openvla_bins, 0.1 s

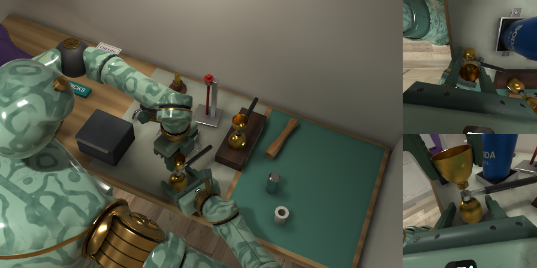R -66 118 1352, -59 -39 71, 78 -50 38, 68. L -62 66 1277, -2 59 81, 62 -63 47, 41. Base. Camera 1188, 2 -59 -81

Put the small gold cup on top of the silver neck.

128 128 128 128 128 128 64 128 128 128 128 128 128 72 128 128 128
